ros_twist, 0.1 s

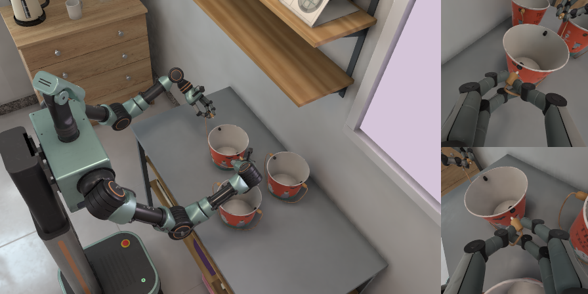R 656 -152 172, 33 69 -65, 82 -55 -17, 0, tips 0 -5 144, 12 17 149, -12 -2 142. L 672 148 171, 34 -71 -61, -87 -48 8, 0, tips 0 5 142, 12 -16 148, -12 3 140. Base. Camera -13 -1003 1576, 35 53 -77, 86 -51 4

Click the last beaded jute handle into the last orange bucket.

right_twist: {linear: {x: 0.035, y: 0.001, z: -0.009}, angular: {x: 0.00, y: 0.00, z: 0.00}}
right_gripper: {position: 0.000}
right_thumb: {thumb_x: 0.000, thumb_y: 0.011, thumb_z: -0.006}
right_index: {index_x: 0.000, index_y: -0.010, index_z: -0.005}
right_middle: {middle_x: 0.000, middle_y: -0.010, middle_z: -0.006}
left_twist: {linear: {x: 0.029, y: -0.009, z: -0.010}, angular: {x: 0.00, y: 0.00, z: 0.00}}
left_gripper: {position: 0.000}
left_thumb: {thumb_x: 0.000, thumb_y: 0.000, thumb_z: 0.000}
left_index: {index_x: 0.000, index_y: 0.000, index_z: 0.000}
left_middle: {middle_x: 0.000, middle_y: 0.000, middle_z: 0.000}
cmd_vel: {linear: {x: 0.000, y: 0.000}, angular: {z: 0.00}}
